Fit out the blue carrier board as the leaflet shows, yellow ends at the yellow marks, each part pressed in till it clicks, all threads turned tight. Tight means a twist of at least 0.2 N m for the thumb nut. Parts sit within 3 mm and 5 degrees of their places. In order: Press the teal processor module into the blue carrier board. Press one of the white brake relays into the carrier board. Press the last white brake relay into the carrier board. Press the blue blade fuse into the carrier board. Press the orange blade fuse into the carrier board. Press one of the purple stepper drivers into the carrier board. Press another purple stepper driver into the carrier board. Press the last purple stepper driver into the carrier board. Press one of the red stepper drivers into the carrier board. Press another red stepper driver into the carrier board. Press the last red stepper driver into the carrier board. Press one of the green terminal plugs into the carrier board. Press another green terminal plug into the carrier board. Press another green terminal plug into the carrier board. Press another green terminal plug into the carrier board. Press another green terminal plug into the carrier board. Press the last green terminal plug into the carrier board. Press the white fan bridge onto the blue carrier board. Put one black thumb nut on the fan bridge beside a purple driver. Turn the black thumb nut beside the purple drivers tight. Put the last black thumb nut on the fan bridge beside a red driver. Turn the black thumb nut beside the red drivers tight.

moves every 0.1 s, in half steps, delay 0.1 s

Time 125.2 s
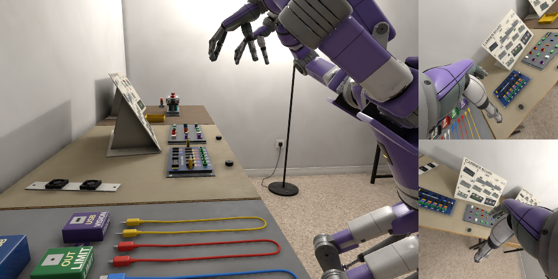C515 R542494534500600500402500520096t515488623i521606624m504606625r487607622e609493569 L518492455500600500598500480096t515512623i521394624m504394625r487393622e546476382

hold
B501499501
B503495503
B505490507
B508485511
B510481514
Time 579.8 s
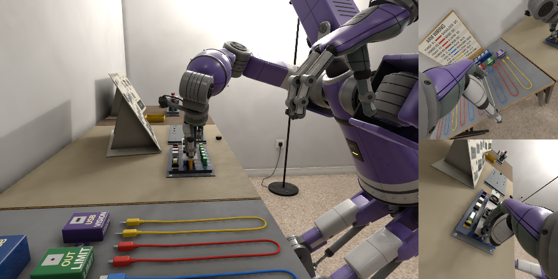C515 R487560443500600500503500600017t513529624i524562625m506561625r490543556e519495481 L545513350500600500599500511096t515512623i521394624m504394625r487393622e618513323

R497502501500610500500e501526472
R497500501500610500500
R497500501499610502500t505515496
R497502501499608502500
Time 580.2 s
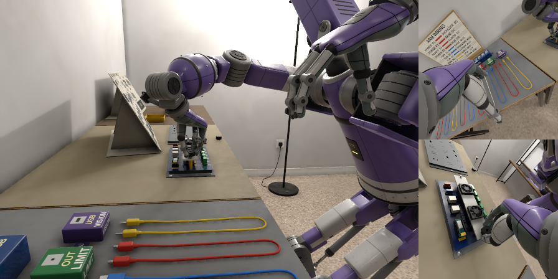C515 R487560443500600500574500567017t514529624i524562625m506561625r490543556e519501475 L545513350500600500599500511096t515512623i521394624m504394625r487393622e618513324

R497502501500610500500
R497500503500604500500e488494573
R498500504498568499500
R498500504498528499500
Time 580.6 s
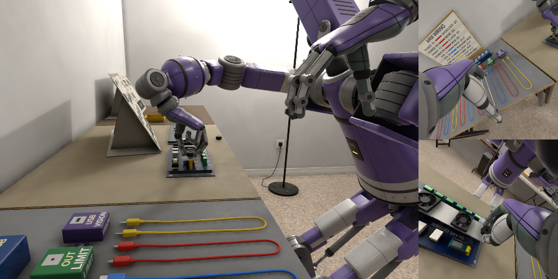C515 R487560442500600501600500498017t514529624i524562625m506561624r490543556e517503485 L545513350500600500599500511096t515512623i521394624m504394625r487393622e618513324

hold
hold
R498500504500496500500t504512497i498494498m500496498
R498500504500494500500t501504499i499498499m500499499
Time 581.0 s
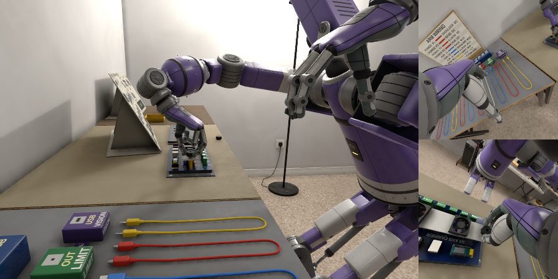C515 R487560443500600500599500486017t514529624i524562625m506561624r490543556e516503488 L545513350500600500599500511096t515512623i521394624m504394625r487393622e618513323

R499500502500492500500t500499500i500501500m500501500
R499500502499486502500t500499500i501501500m500501500
R498500504499452502500t500498500i501502500m500502500
R499500502500414500500t500498500i500502500m500503500
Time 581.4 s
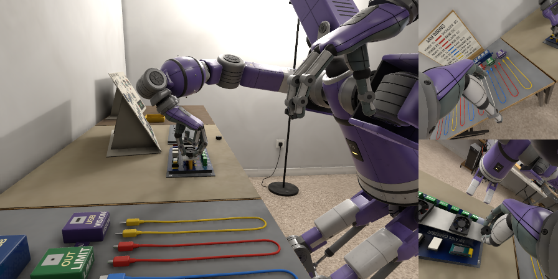C515 R487560443500600500600500492020t514527624i524564625m506562624r490543556e516503487 L545513350500600500599500511096t515512623i521394624m504394625r487393622e618513323

R498500499500398500500t500494500i500506500m500507500r500499501e515492439
R498500499502394501500t501496500m500508500r500499505
R500498500502392501500r500497506
R502500501500390500500m501502500r500498506e501482509 Le498500499
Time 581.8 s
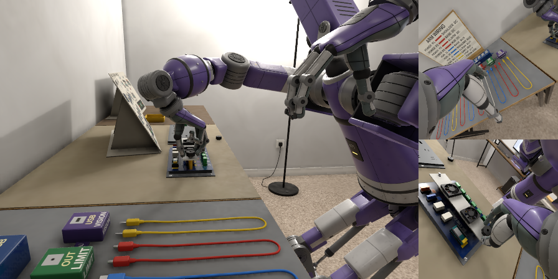C515 R487560443500600499582500557030t514523624i524569625m506569625r490542557e519502476 L545513350500600500599500511096t515512623i521394624m504394625r487393622e618513323

R500500500500392500500i499501500m501500501r500499505e495488533
R500500500500392500500r500500504
R498498499499396502500
R500498500499392502500
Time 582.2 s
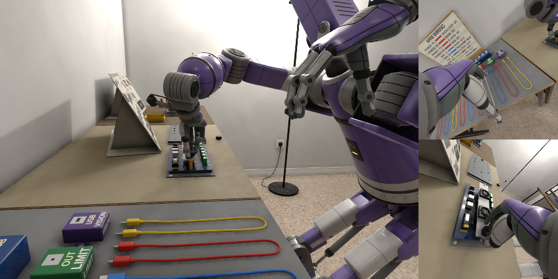C515 R487560443500600500516500599033t515522624i524570625m506571625r490540565e519498480 L545513350500600500599500511096t515512623i521394624m504394625r487393622e618513323

R500500500500392500500
R500500500501396498500
R500500500500394500500
R502500501500394500500
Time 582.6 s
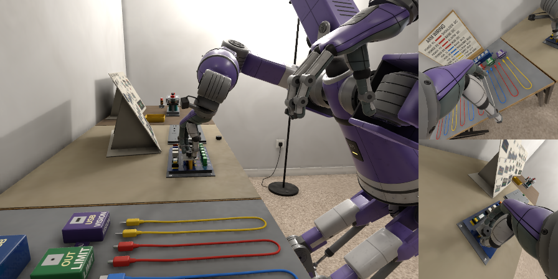C515 R487560443500600500440500580033t515522624i523571625m507571626r490540566e519491492 L545513350500600500599500511096t515512623i521394624m504394625r487393622e618513324

R502502501500392500500
R502500501500396500500
R500500500498392499500
R500500500499394497500t500503500i500498500m500497500e522514595
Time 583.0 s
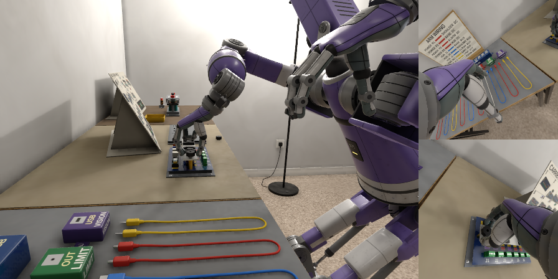C515 R487560443500600501401500515033t515522624i523571625m507571626r490540566e521489511 L545513350500600500599500511096t515512623i521394624m504394625r487393622e618513324

R499502502499398497500t500505500i500496500m500494500
R499500502498404499500
R497500501497432501500t500504500i500496500m500494500
R497500501498468499500t500504500i500496500m500494500e505504513
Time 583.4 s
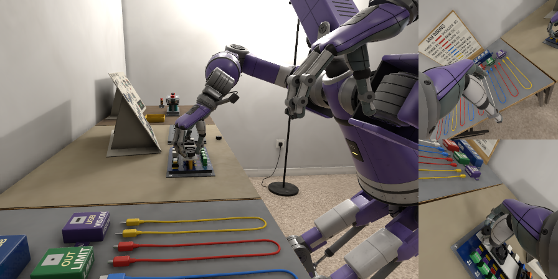C515 R487560443500600501418501443025t515526624i523567625m507566626r490540566e525493528 L545513350500600500599500511096t515512623i521394624m504394625r487393622e618513323

Rt500504500i500496500m500494500
R498500499498506499500t500499500i500496500m500499499
R500502500498540499500i500495500e491512490
R502502501501578498500t501508498i500498499m500495498
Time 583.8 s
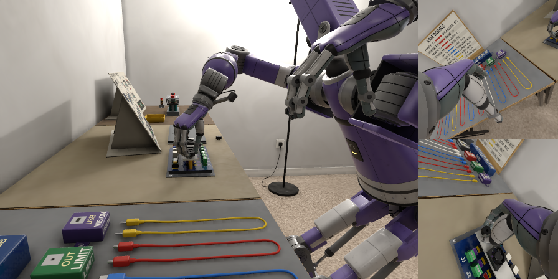C515 R487560443500600500426500433020t515527625i523564625m507563626r490540566e526493530 L545513350500600500599500511096t515512623i521394624m504394625r487393622e618513323

R500502500500602500500t502518495i499495498m499490497r500500497
R497500501500608500500t502525492i498490496m499485495
R499500502500610500500r500500497
R499500502502612501500t501522492r500500497
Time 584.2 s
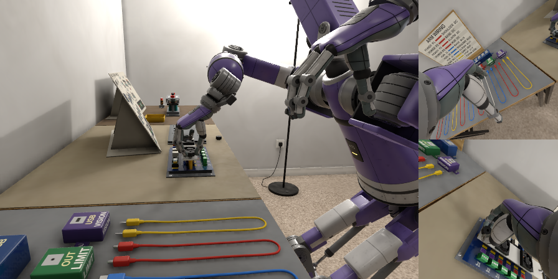C515 R487560443501600499400501492018t516529624i524562625m506562626r490540564e522493519 L545513350500600500599500511096t515512623i521394624m504394625r487393622e617513323

R500500500502610501500m499487494r500500497e489488395
R500500500502608501500
R499500502502608501500i499492497r500500497
R501500503501610498500e500512419
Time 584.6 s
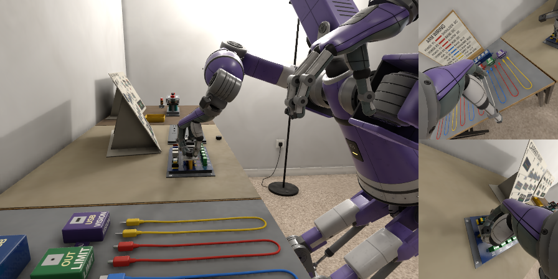C515 R487560443500600499425500566017t516530624i523561625m506562626r490540560e518492498 L545513350500600500599500511096t515512623i521394624m504394625r487393622e618513323

R502500501501610498500e508500421
R500500500502608501500r500501498
R500500500501606503500
R500500500500608500500
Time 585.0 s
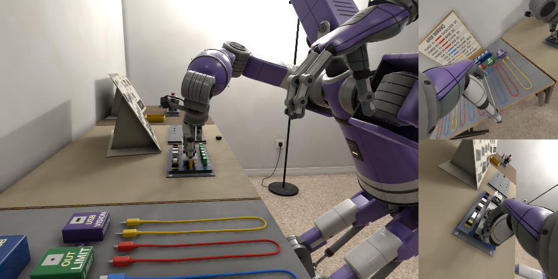C515 R487560443500600500497500600017t516530624i524561624m506562626r490540558e519494482 L545513350500600500599500511096t515512623i521394624m504394625r487393622e618513323

R500500500500608500500r500501499e500526470
R502500501500606500500e502512479
R501500498499610502500
R500500500499608502500t500522493r500501499
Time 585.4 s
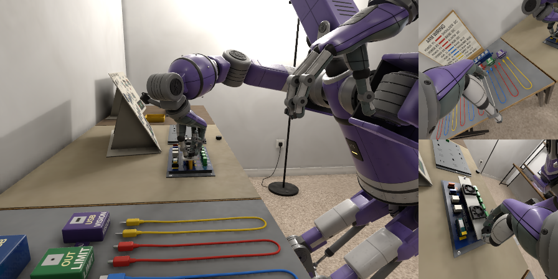C515 R487560443500600500570500572017t515529624i524561624m506562626r490542556e519501475 L545513350500600500599500511096t515512623i521394624m504394625r487393622e618513324

R500500500500610500500
R500500500500606500500
R500500500498576499500t501521493i499493498
R500500500498536499500
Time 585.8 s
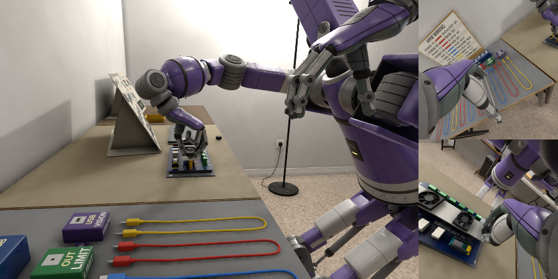C515 R487560443500600501600500501017t515530624i524561624m506562626r490543555e517503484 L545513350500600500599500511096t515512623i521394624m504394625r487393622e618513323

R499500497t501521493
Rt500515496i499496499m500489496
hold
R500500500500496500500t500507498i499498499m500495498
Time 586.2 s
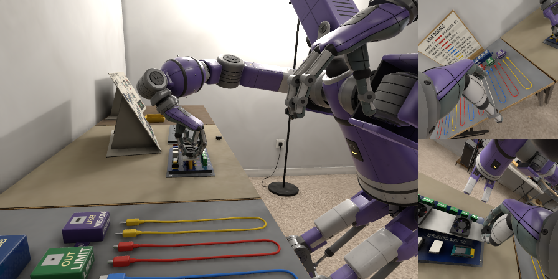C515 R487560443500600500599500485017t515530624i524562625m506562626r490543555e516503489 L545513350500600500599500511096t515512623i521394624m504394625r487393622e618513323

R500500500500494500500t500500499i500500499m499500500
R500500500500492500500t500499500i500501500m499501500
R500500500500490500500t500499500i500502500m500502500
R498500499501462503500t500499500i500502500m500502499
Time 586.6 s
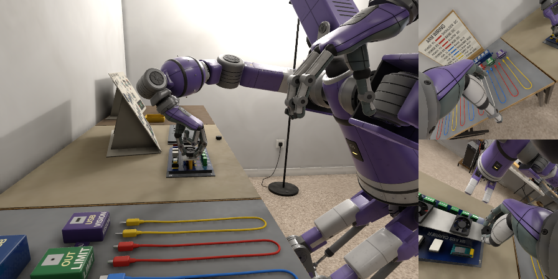C515 R487560443500600500599500488020t515528624i524563624m506564626r490543555e516503488 L545513350500600500599500511096t515512623i521394624m504394625r487393622e618513323

R498500499501422503500t499497500i500504500m500504500
R501500498500400500500t500495500i500506500m500507499r500498505
R501500498501394498500t500496500i500506501m500505500r500497506e518480449
R499500502502392501500i500503501r500497507
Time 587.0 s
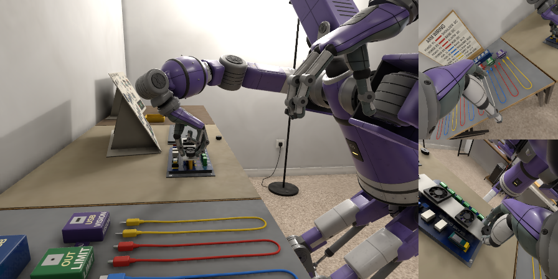C515 R487560443500600499593500535027t515525624i524567625m506568626r490542556e518504478 L545513350500600500599500511096t515512623i521394624m504394625r487393622e618513323

R501500503502390501500r500499506e503476503
R502500501502392501500e493492525
R498498499500394500500r500501503e493490536
R498500499500396500500
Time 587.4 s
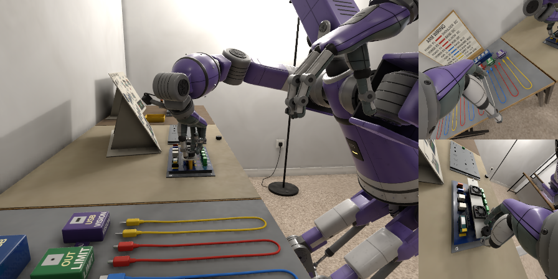C515 R487560443500600500540500592033t515523624i524570626m506571626r490540564e519499478 L545513350500600500599500511096t515512623i521394624m504394625r487393622e618513324

R500498500499394502500
R502500501500392500500
R502500501500394500500
R500500500500392500500i500501500
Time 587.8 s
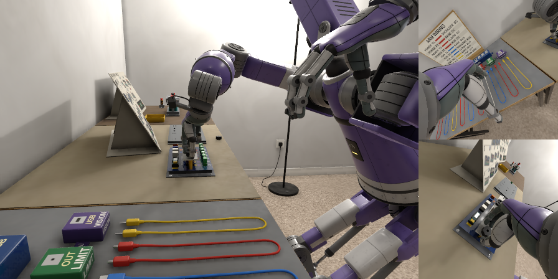C515 R487560443500600500463500593033t515523624i524570626m506571626r490540566e518493488 L545513350500600500599500511096t515512623i521394624m504394625r487393622e618513324

R500500500500392500500
R500500500500396500500
R502500501500394500500e515492591
R502500501500392500500
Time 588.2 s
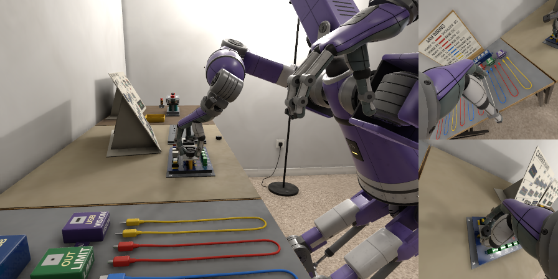C515 R487560443500600500404500529033t515523624i524571626m506571626r490540566e521489510 L545513350500600500599500511096t515512623i521394624m504394625r487393622e618513324

R502500501499394497500i500498500m500498500
R499500502499396497500t500504501i500494500m500494500
R497500501498400499500e522518570
R497500501498422499500t500505500i500494500m500494500
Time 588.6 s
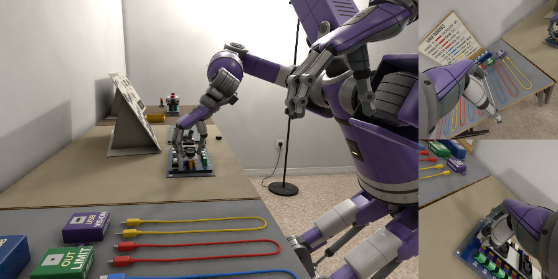C515 R487560443500600501407500463031t515523624i524569626m506569626r490540566e524491524 L545513350500600500599500511096t515512623i521394624m504394625r487393622e618513324

R497500501498460499500t500506500i500494500m500494500
Rt500506500i500494500m500494500
R498500499498502499500t500501500m500499500
R500502500498528499500t500509497i499495498m500496498r500500499e493510491
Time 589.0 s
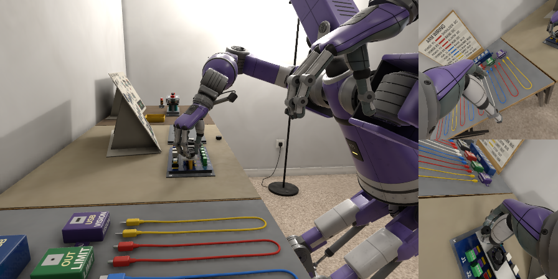C515 R487560443500600500427500432020t515528625i524563626m506563626r490540566e526493530 L545513350500600500599500511096t515512623i521394624m504394625r487393622e618513324

R500502500501566498500t501518494i498492497m500492496r500500497
R500502500501596498500t503525491i497489495m500488494
R500500500500608500500t503523492r500500497
R499500502499610502500t503523492i498488496m499487495r500500497
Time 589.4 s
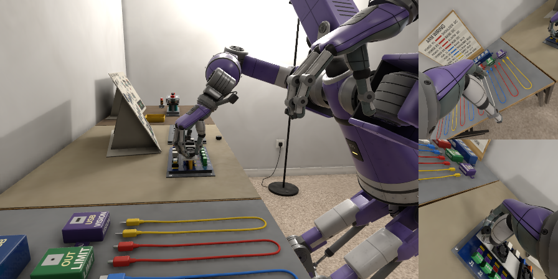C515 R487560443501600500406501467017t515529624i524561625m506563626r490540563e523493524 L545513350500600500599500511096t515512623i521394624m504394625r487393622e618513323

R499500502502612501500
R500500500502610501500r500500497e486490396
R500500500502610501500
R500500500502610501500r500501497
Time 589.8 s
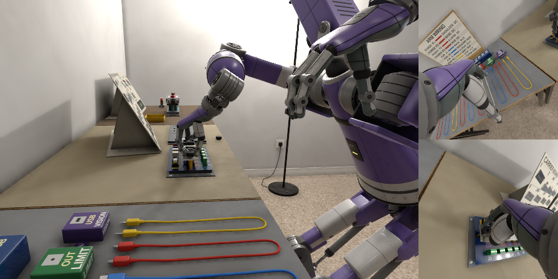C515 R487560443500600499411501545017t515529624i524561625m506562626r490540560e519491504 L545513350500600500599500511096t515512623i521394624m504394625r487393622e618513323

R499500502501606498500e498514419
R499500502500610500500e507500423
R500500500502606501500r500501498
R500500500502610501500e504526441
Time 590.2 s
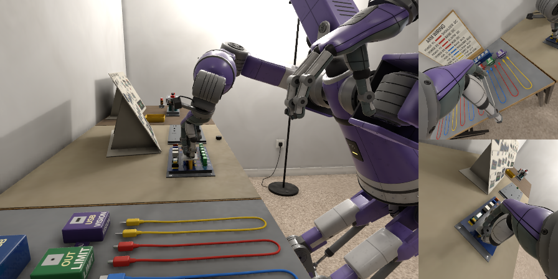C515 R487560443500600500470501595017t515529624i524560625m506562626r490541558e519493486 L545513350500600500599500511096t515512623i521394624m504394625r487393622e618513323

R500500500500606500500
R500500500499606502500e502532470
R500500500500606500500e501522477
R500500500500610500500
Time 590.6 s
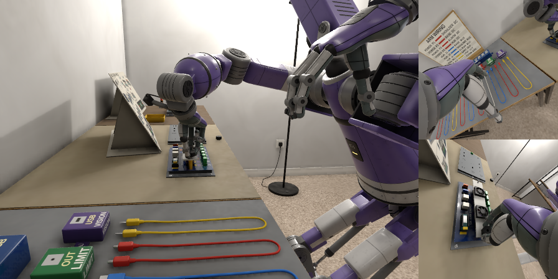C515 R487560443500600500548500588017t515529624i524561625m506562626r490542556e519499477 L545513350500600500599500511096t515512623i521394624m504394625r487393622e618513323

R500500500499610502500
R500500500499608502500
R500500500500608500500
R500500500498588499500
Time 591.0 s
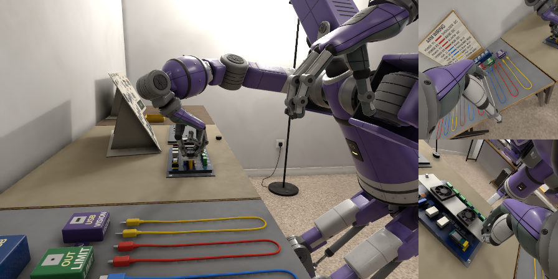C515 R487560443499600500597501526017t515530624i524561625m506562626r490542556e518504480 L545513350500600500599500511096t515512623i521394624m504394625r487393622e618513323

R500500500498548499500t503521493i498490497m500489495r499501500
Rt503520494i498491497
Rt503517495i498492498m500490496
Rt502517495m499491496
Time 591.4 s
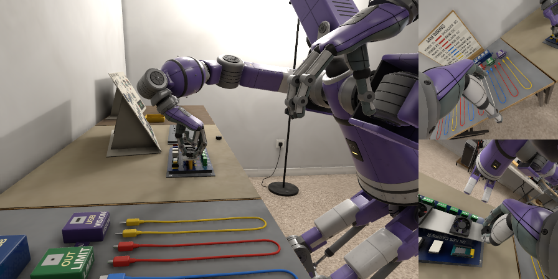C515 R487560443500600500599500485017t516529624i524561626m506562626r489543556e516503489 L545513350500600500599500511096t515512623i521394624m504394625r487393622e618513323

R498500499500498500500t501510498i499496499m500495498
R498500499500496500500t500501500i500499500m500499500
R500500500500492500500t500499500i500501500m500501500
R500500500500492500500t500499500m500501500
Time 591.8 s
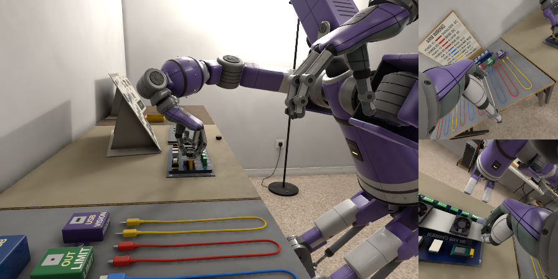C515 R487560443500600500599500487019t516529625i524562626m506563626r489543556e516504488 L545513350500600500599500511096t515512623i521394624m504394625r487393622e618513323

R500502500500474500500t500498499i500502499m500502499
R500502500499434502500t500498499i500502499m500503499
R498500499501406503500t499493499i500509499m500508499r500499503
R501500498502394501500t499495500i499509499m500506500r501498506e516482442
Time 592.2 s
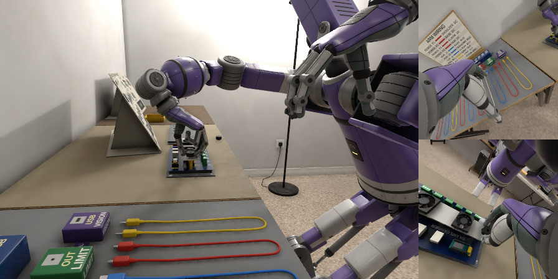C515 R487560443500600499599500511023t516526624i524564625m506565625r489543556e517504483 L545513350500600500599500511096t515512623i521394624m504394625r487393622e618513323

R500500500503392499500t500498500i499506500r501497507
R501500503502390501500i500501500r501498506e506476492 Le500500500
R502500501502392501500r500499504e496488520
R500498500500392500500r500500503e493490536
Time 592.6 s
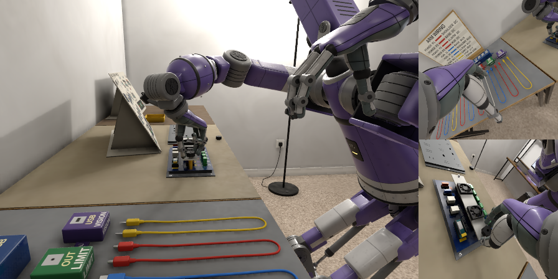C515 R487560443500600500562500578034t515522624i524572625m506571625r490540563e519500476 L545513350500600500599500511096t515512623i521394624m504394625r487393622e618513324

R498498499500392500500
R498500499500396500500
R500500500500394500500
R502500501500392500500
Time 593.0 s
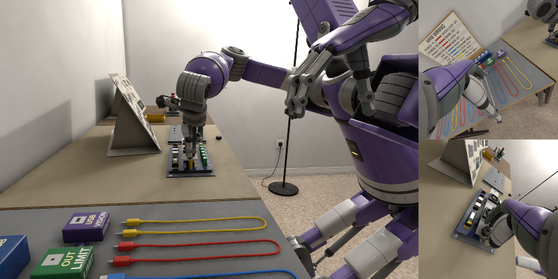C515 R487560443500600500488500599033t515523624i524571625m506571625r490540566e518496484 L545513350500600500599500511096t515512623i521394624m504394625r487393622e618513323

R502500501500394500500
R500500500500394500500
R500500500500394500500e510480587
R502500501498392499500
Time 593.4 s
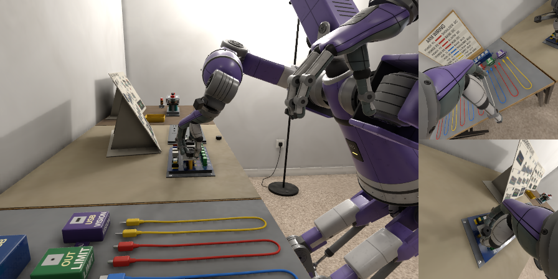C515 R487560443500600500421500561033t515523624i524571625m506571625r490540566e519490498 L545513350500600500599500511096t515512623i521394624m504394625r487393622e618513324

R502500501498392499500
R500500500500394500500
R499500502501396498500t500504500i500496500m500495500e523514588
R499502502499400497500
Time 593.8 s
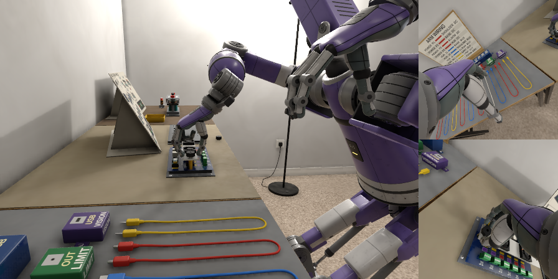C515 R487560443500600501401500486033t515523624i524571625m506571625r490540566e522490518 L545513350500600500599500511096t515512623i521394624m504394625r487393622e618513324

R497500501496414498500m500495500
R497500501496448498500t500503501i500496501m500495500
R497500501498480499500i500496501m500495500
R498500499500500500500t499503500i500495500m500495500
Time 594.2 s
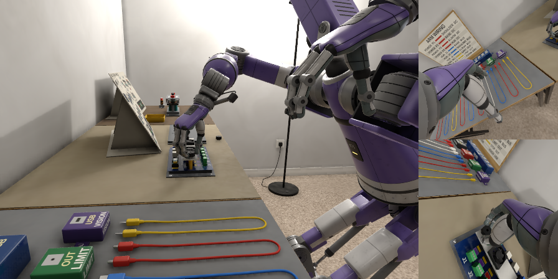C515 R487560443500600500426500433024t516527624i524567625m506565625r490540566e526494530 L545513350500600500599500511096t515512623i521394624m504394625r487393622e618513324

R500502500500520500500t499500500i500493500m500499500
R500502500501558498500i500493499e487506479
R500502500501592498500t500504499i499498499m500497499
R500502500500608500500t501513497i498495498m500492497r500500498
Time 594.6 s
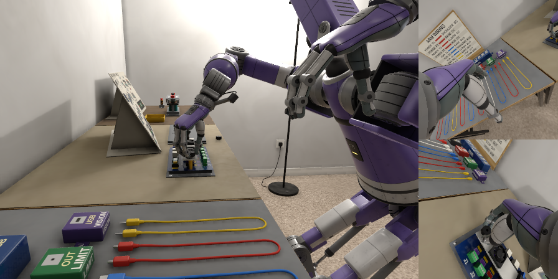C515 R487560443500600500416500446021t515527625i525562626m506564626r490540566e525494528 L545513350500600500599500511096t515512623i521394624m504394625r487393622e618513324

R499502502499610502500t502521493i497492496m499488495r500500497e477482407
R499500502502612501500t502523492i498489496m499487494
R499500502502610501500i498489496r500500497e484492395
R499500502502608501500r500500497
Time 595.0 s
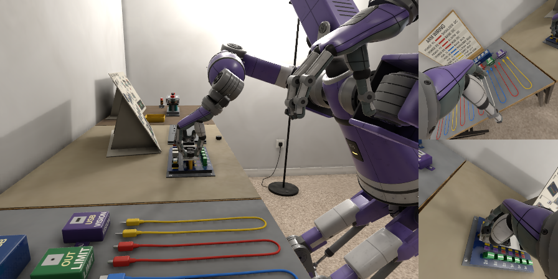C515 R487560443501600499403501523017t516530624i524561625m506563626r490540563e520492510 L545513350500600500599500511096t515512623i521394624m504394625r487393622e618513324

R499500502502610501500e494508408
R502500501500608500500r500500497
R502500501502610501500e506502420
R502500501500608500500r500501497e508500425
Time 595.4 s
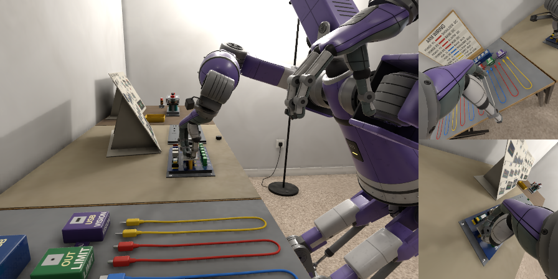C515 R487560443500600499449501586017t516530624i524561625m506562625r490540560e518494491 L545513350500600500599500511096t515512623i521394624m504394625r487393622e618513323

R502498501500608500500
R500498500500606500500
R500500500500608500500t500522492r500501499e501536463
R502500501500608500500e503522473 Le498502499
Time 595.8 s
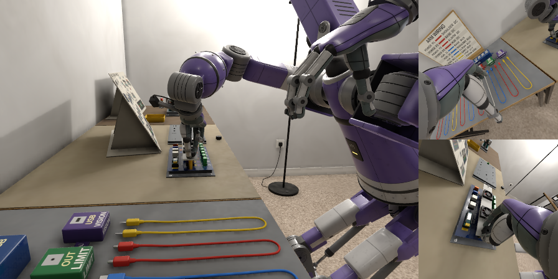C515 R487560443500600500526500596017t515530624i524561625m506562625r490541557e519498479 L545513350500600500599500511096t515512623i521394624m504394625r487393622e618513324

R502500501500606500500
R501500498500608500500r500501499
R501500498500608500500
R501500498500608500500
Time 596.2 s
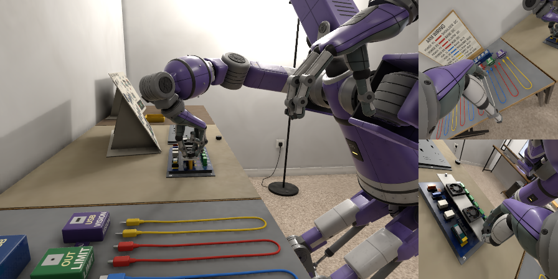C515 R487560443500600500588500548016t515530624i524561625m506563625r490542557e518503477 L545513350500600500599500511096t515512623i521394624m504394625r487393622e618513323

R501500498498594499500t500521493i499490497
R501500498498554499500t499515496i499493498m500490497
R499498497500518500500
Rm500490496
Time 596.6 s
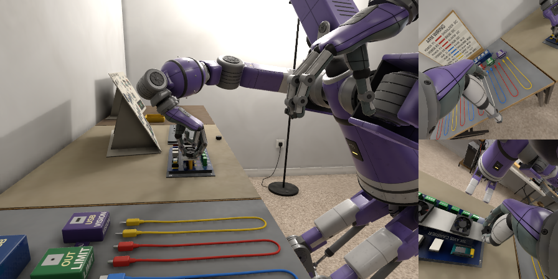C515 R487560443500600500599500487017t514530624i524560625m506563626r490543556e516504489 L545513350500600500599500511096t515512623i521394624m504394625r487393622e618513324

Rt501519494i498492497m499489495
Rt500513496i499495498m499492497
R498500499499494502500t500503500i500499500m500498500
R498500499499490502500t500499500i500501500m500501500
